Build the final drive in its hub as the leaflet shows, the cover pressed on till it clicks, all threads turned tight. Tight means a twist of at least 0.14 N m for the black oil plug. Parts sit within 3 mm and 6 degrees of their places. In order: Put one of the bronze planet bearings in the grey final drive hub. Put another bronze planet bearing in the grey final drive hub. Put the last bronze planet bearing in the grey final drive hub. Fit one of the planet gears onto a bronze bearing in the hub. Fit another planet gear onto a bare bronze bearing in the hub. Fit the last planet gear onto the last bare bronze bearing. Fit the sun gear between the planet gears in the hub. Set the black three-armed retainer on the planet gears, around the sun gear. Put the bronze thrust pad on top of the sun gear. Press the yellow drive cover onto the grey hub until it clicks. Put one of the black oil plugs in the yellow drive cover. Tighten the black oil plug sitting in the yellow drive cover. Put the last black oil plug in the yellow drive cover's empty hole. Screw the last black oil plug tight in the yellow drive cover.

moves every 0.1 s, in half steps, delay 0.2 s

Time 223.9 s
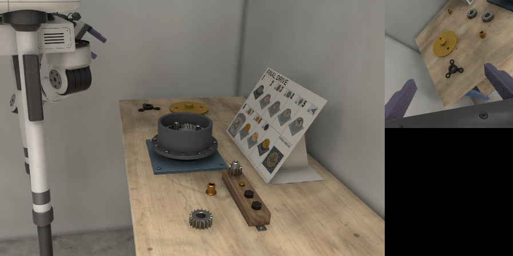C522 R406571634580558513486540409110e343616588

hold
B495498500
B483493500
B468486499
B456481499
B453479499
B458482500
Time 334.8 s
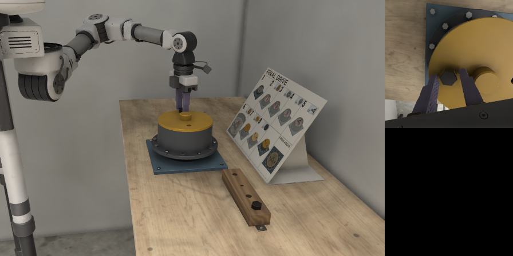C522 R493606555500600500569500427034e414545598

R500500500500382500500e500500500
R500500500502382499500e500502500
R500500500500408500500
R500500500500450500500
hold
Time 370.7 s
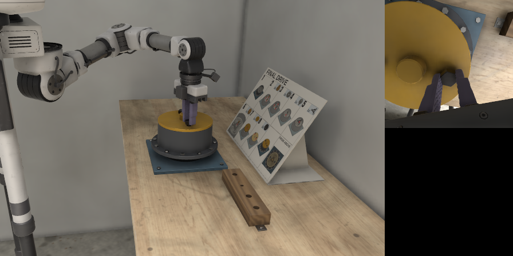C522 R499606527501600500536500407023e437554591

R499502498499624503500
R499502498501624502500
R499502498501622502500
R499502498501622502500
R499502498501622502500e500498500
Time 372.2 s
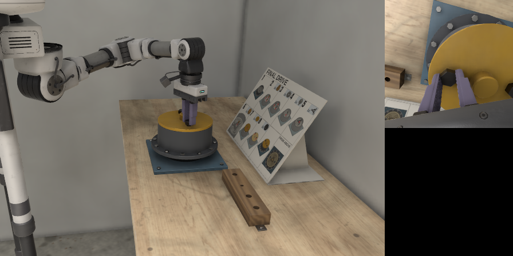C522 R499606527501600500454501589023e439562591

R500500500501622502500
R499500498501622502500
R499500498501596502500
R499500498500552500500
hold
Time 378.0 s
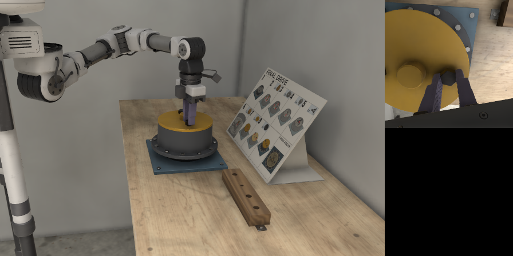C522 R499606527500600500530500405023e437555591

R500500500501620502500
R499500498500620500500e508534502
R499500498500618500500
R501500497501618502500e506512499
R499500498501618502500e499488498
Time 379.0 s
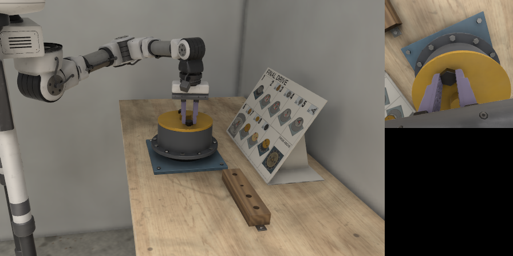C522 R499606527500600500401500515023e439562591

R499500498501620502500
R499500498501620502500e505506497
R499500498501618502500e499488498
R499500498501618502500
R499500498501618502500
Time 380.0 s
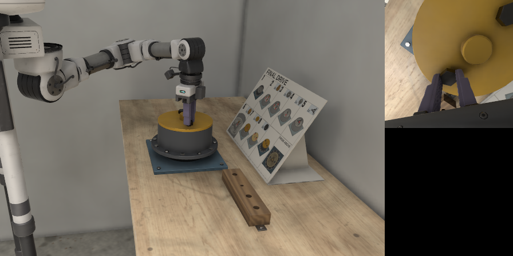C522 R499606527500600500554500584023e439566591

hold
hold
hold
hold
hold
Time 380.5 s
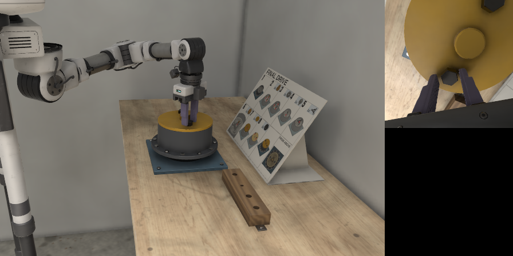C522 R499606526500600500561500579034e440566591

hold
R500500500500454500500
R500500500499410498500
R500500500499384498500
R500500500500384500500
R501500502500382500500
R501500502500382500500
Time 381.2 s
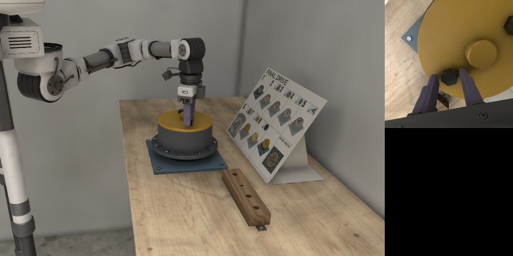C522 R499606526500600500507500600034e439562591

R500500500500382500500
R500500500500382500500
R500500500500382500500
R500500500500384500500
R500498500500384500500
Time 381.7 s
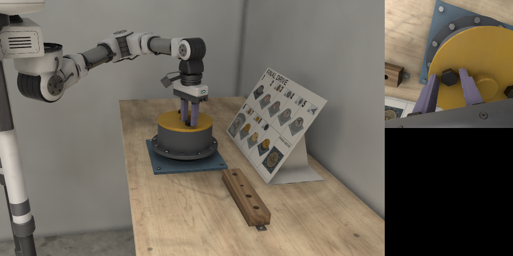C522 R499606527500600500419500559034e437555591

R500500500500382500500
R500500500502382499500
R500500500502382499500
R500500500499384498500
R500500500499384498500e497498502
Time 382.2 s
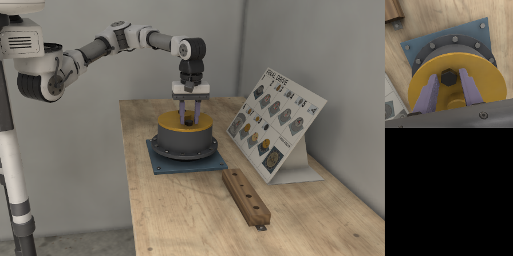C522 R499606527500600501407500463034e436547589

R500500500500382500500
R500500500500382500500e499494498
R500500500500382500500e500500500
R500500500500384500500e500500500
R500500500500384500500e502512503
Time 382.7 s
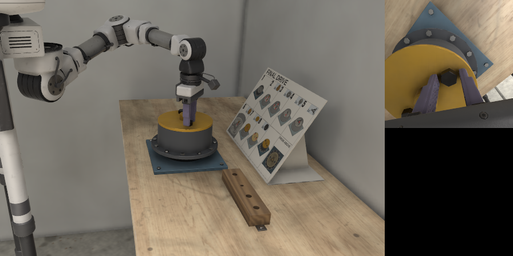C522 R499606527500600500481500402034e435545589

R500500500502382499500e501504502
R499500498502382499500e500500500
R500500500502382499500e502500499
R500500500500382500500
R500500500499390498500e495484496
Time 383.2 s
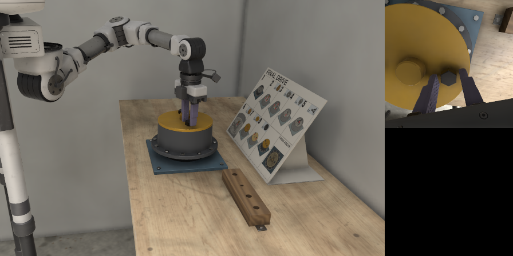C522 R499606526500600500573500432034e435546589

R501500502500428500500
R500500500500470500500
hold
R500500500500500500479
hold
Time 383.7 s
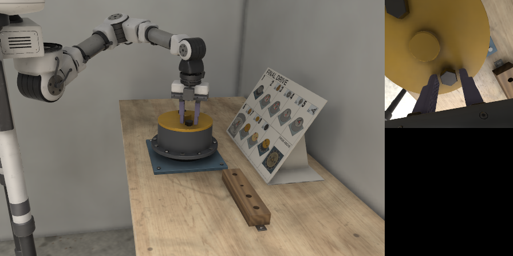C522 R499606526500600500599500487034e435543588

hold
hold
R500500500500508500500
R500500500500544500500
R500500500500586500500
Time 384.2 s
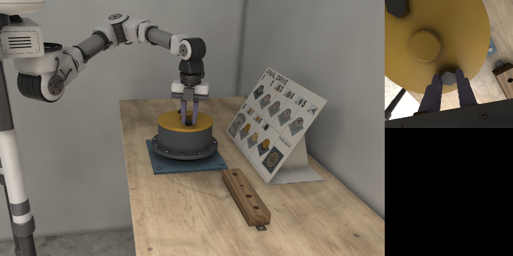C522 R499606527500600500599500487023e435543588

R500500500500612500500
R500500500500616500500
R500500500500616500500
R500500500500618500500e508538507
R502500499500618500500
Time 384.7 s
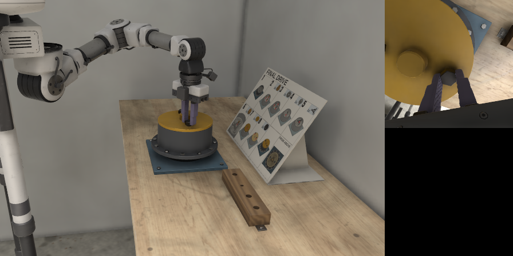C522 R499606527500600500562500421023e436550590

R502500499500618500500
R502500499500616500500
R502500499501618502500
R501500497501618502500
R501500497500618500500
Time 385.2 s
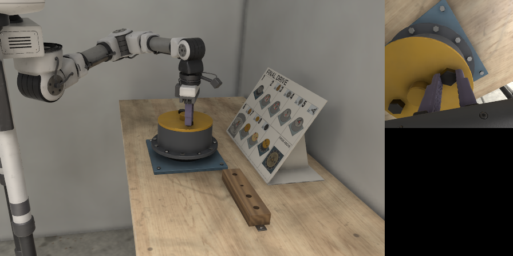C522 R499606527500600500467500406023e438558591

R501500497498616501500
R501500497498616501500e501510502
R501500497500618500500e498496501
R501500497500618500500
R501500497498618501500
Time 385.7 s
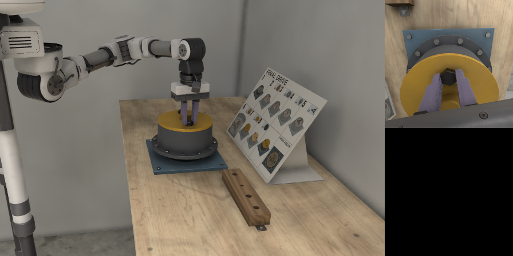C522 R499607527500600500403500477023e439561591

R501500497499618503500e502498499
R499500498501618502500e499486498
R499500498500616500500
R499500498501616502500
R499500498501618502500e505506497
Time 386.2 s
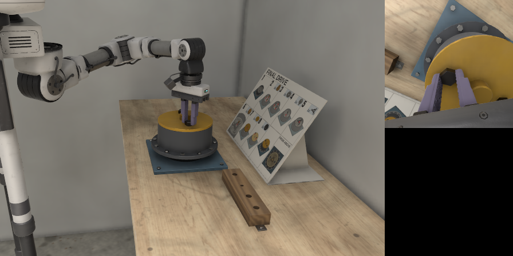C522 R499607527501600500436500577023e439562591

R499500498501618502500e499486498
R499500498501618502500
R499500498501616502500
R499500498501610502511
R499500498501574502500
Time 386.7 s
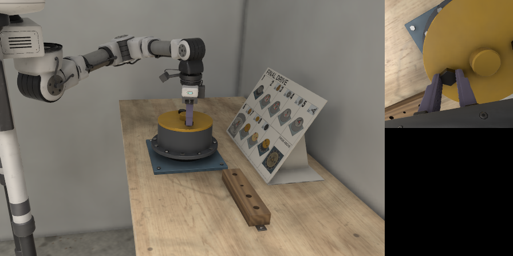C522 R499607527500600500531500595023e439563591

R499500498501534502500
hold
R500500500
hold
hold
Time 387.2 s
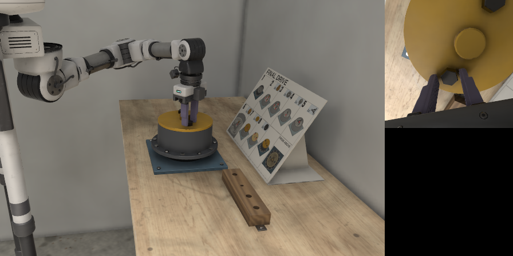C522 R499607526500600500560500580034e440564591

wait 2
R500500500500456500500
R500500500499410498500
R500500500499384498500
R500500500500382500500
R500500500500382500500
R501500502500382500500
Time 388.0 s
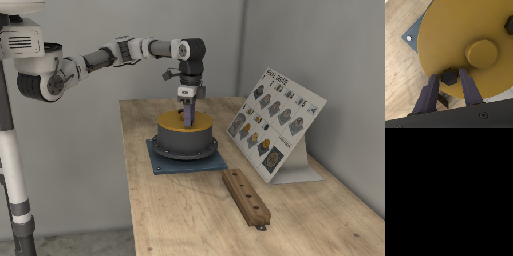C522 R499607526500600500496500600034e439561591

R499500503500384500500
R500500500500384500500
R499500498500382500500
R500500500500382500500
R500500500500382500500e490462494
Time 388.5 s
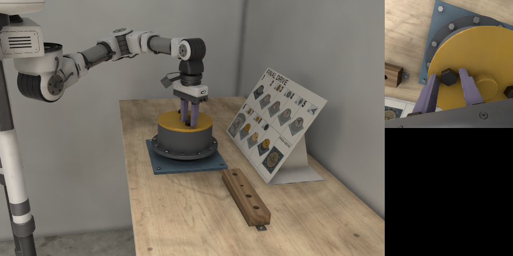C522 R499607526500600500419500559034e437554591

R500498500500384500500
R500500500502384499500
R500500500501382497500e495484498
R500500500499382498500e498500501
R500500500499382498500
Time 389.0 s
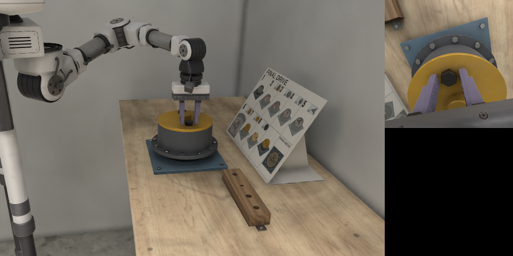C522 R499607526500600501407500463034e435545589

R501500502500382500500e499506503
R500500500500382500500
R500500500500384500500e500500500
R500500500500384500500e501504502
R500500500500384500500
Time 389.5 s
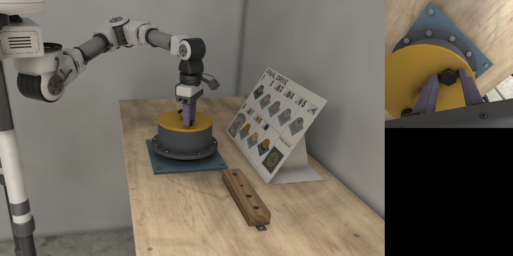C522 R500607526500600500482500402034e435545589

R500500500500382500500e500500500
R500500500502382499500e502502499
R500500500500382500500
R500500500500382500500e501504502
R500500500500390500500e501506502
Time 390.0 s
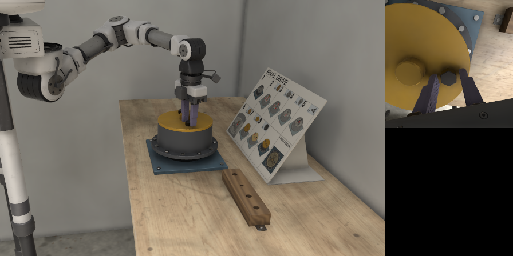C522 R499607526500600500573500432034e435545589

R499500498500428500500
hold
R500500500500494500500
R500500500500500500479
hold
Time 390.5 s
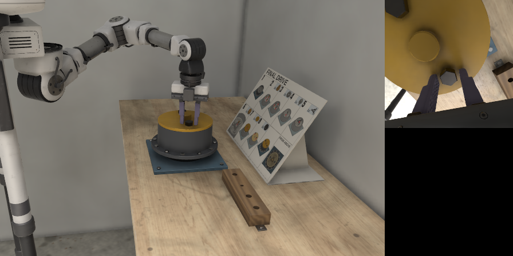C522 R499607526500600500599500487034e435546589

hold
hold
hold
hold
R500500500500506500500
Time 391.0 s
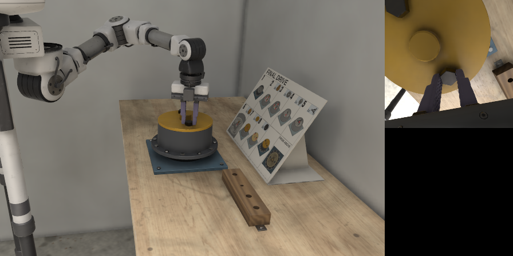C522 R499607526500600500599500487023e435545589

R500500500500544500500
R500500500500586500500
R500500500500612500500
R500500500500616500500
R500500500500618500500e508538507
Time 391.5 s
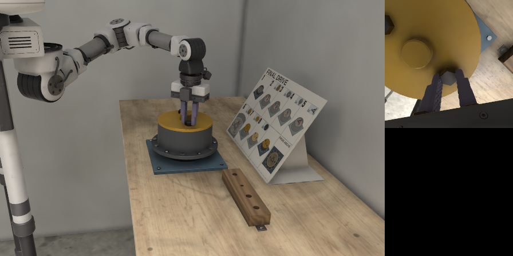C522 R499607526500600500582500443023e436549590

R502500499500618500500
R502500499500618500500
R502500499500616500500
R502500499500616500500
R502500499500618500500
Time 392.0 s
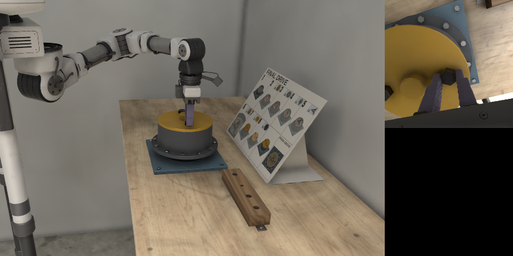C522 R499607527500600500496500400023e438557591

R502500499500618500500
R501500497500618500500
R501500497500618500500e503510501
R501500497501618502500e500494500
R501500497501618502500
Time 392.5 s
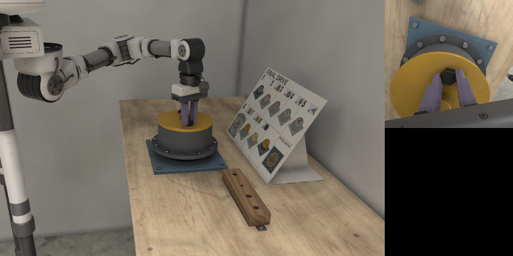C522 R499607527500600500414500450023e438562592

R501500497501616502500
R501500497498618501500e503514501
R500500496498618501500e497486499
R500500496500618500500
R498500497501616502500
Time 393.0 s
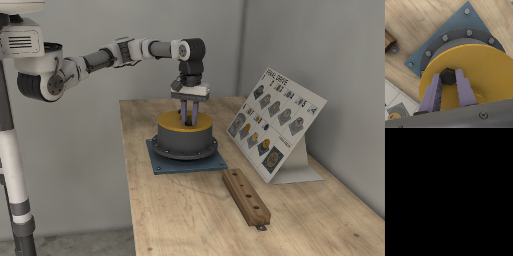C522 R500607527500600500416500555023e439562591

R498500497499618503500e503512501
R498500497499618503500e499488498
R499500498499618503500
R499500498501616502500
R499500498501618502500
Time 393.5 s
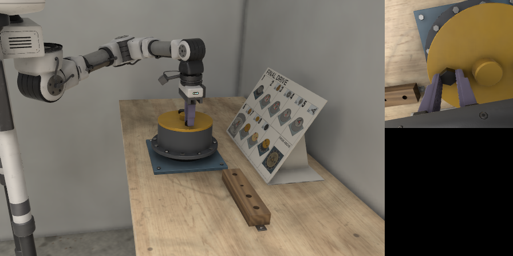C522 R500607527500600500491500600023e439561591

R499500498501610502511
R499500498501574502500
R499500498500532500500
R499500498500508500500
hold
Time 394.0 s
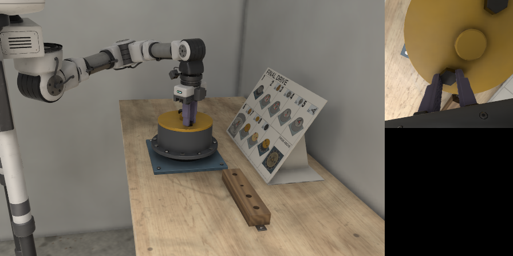C522 R499607526500600500560500580034e440565591

hold
hold
hold
R500500500500454500500
R500500500500410500500
R498500501500384500500
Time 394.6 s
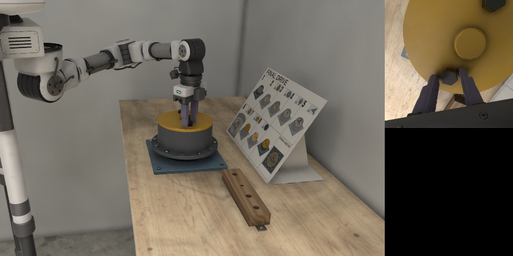C522 R499607526500600500553500585034e440565591

R499500503500384500500
R501500502500382500500
R500500500500382500500
R500500500500382500500
R500500500500384500500
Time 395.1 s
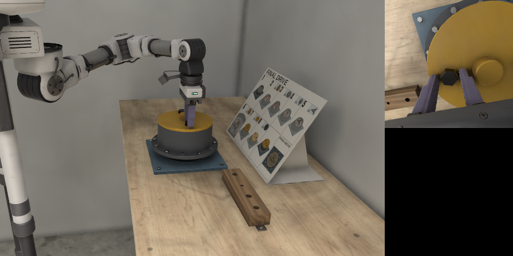C522 R499607526500600500457500591034e438559591

R500500500499384498500
R500500500499382498500
R500500500500382500500
R500498500500382500500
R500500500500384500500
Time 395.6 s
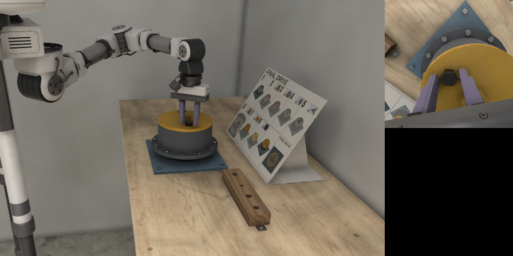C522 R499607527500600500401500513034e436552590

R498500501500382500500
R500500500500382500500e496484498
R500500500500382500500e500498500
R500500500500384500500
R500500500502384499500e501506502
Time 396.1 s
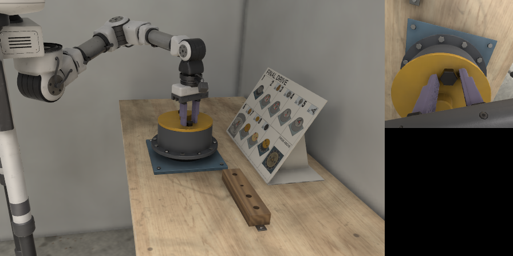C522 R499607526500600500445500417034e435546589

R500500500502382499500
R500502500499382498500e500502500
R501500502500382500500e498500501
R500498500500384500500e500500500
R500500500500384500500e502502499
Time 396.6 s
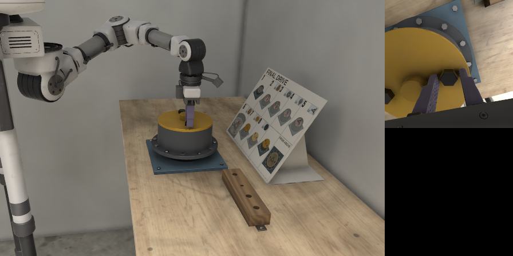C522 R499607527500600500531500405034e435546589

R499500498502382499500e501504502
R499500498500382500500
R502500499500390500500e503506501
R501500502500428500500e502514503
R500500500500468500500
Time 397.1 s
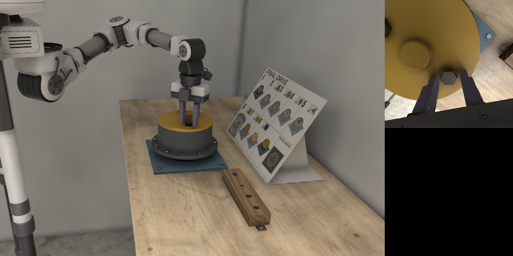C522 R499607526500600500598500482034e435546589

hold
R500500500500500500479
hold
hold
hold
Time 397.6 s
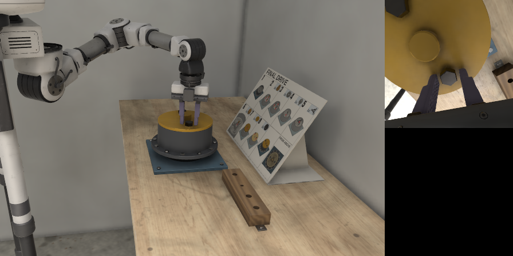C522 R499607526500600500599500488024e435547589

R500500500502508499500
R500500500500544500500
R500500500500584500500
R500500500500608500500
R500500500500612500500e508536507
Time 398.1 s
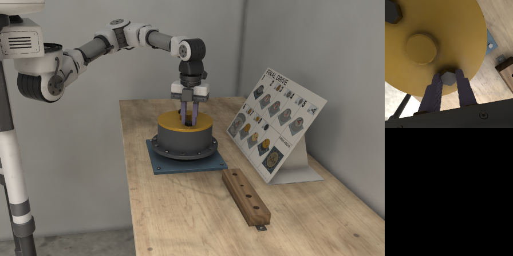C522 R499607527500600500592500461023e436549590

R500500500500614500500
R502500499500614500500
R502500499500614500500
R502500499500614500500
R502500499500614500500
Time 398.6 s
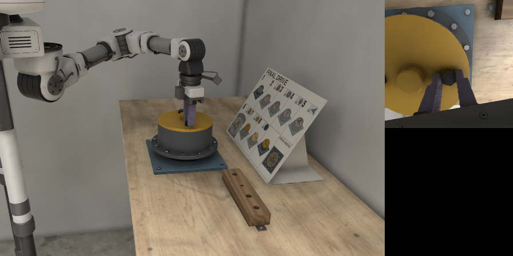C522 R499607527500600500520500402023e437557591

R502500499500614500500e509528500
R502500499500614500500
R501500497501614502500
R501500497501614502500e500494500
R501500497500614500500e499488498
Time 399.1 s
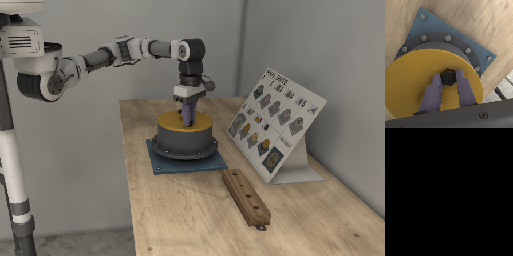C522 R499607527500600500430500429023e439563591

R501500497498614501500
R501500497498614501500
R501500497498614501500e500500500
R501500497501614502500e499486498
R501500497501614502500
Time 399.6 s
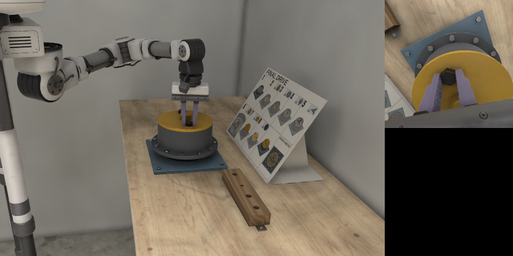C522 R499607527500600500404500528023e439563591

R499500498499614503500
R499500498499614503500e501508502
R499500498501610502500e499484498
R499500498500588500500
R499500498500562500500
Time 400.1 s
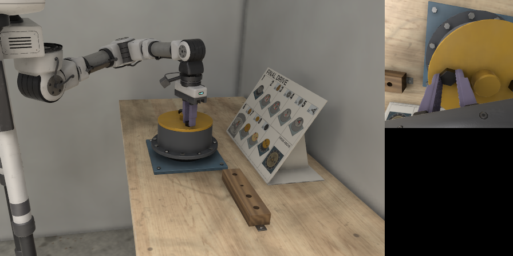C522 R500607527500600500459500591023e439562591

R499500498501534502500
hold
hold
hold
R499500498500506500513
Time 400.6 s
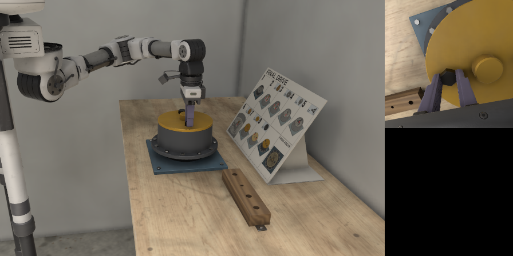C522 R499607527500600500484500599023e439562591

R499498498
hold
hold
hold
hold
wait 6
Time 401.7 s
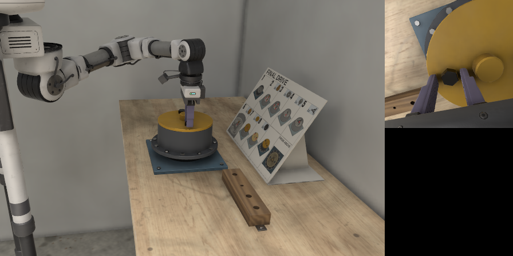C522 R499607526500600500486500599036e439562591

R500470500
R496438500e488442495
R478412498e475418496
R461406497500500500540e465422499
R441414494500500500540
R430428494500500500540
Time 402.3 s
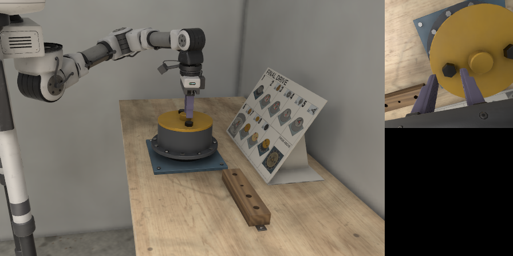C522 R497595526500600500487500599036e435549590

R435448495500500500540
R450462496498500501540
R471482498499500503531
R490494499
hold
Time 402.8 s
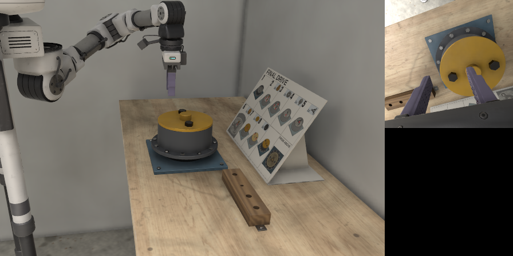C522 R482580525501600500487500599071e427543592

hold
hold
hold
hold
hold
